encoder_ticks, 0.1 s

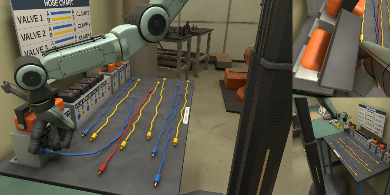R joints -41 38 42 -8 -90 151, 561 373 41, 17 38 -91, -29 -86 -42, 13, tips 21 33 128, 23 78 130, 8 53 89, -14 48 79. Torso joints 830. Base. Camera 154 866 462, 19 -90 -39, -98 -21 0
1584,2481,2521,1962,1028,3770,13,21,33,128,23,78,130,8,53,89,-14,48,79,830,0,0,2048

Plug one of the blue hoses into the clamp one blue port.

1586,2478,2530,1963,1022,3769,14,24,33,129,23,78,130,8,53,89,-14,48,80,830,0,0,2048
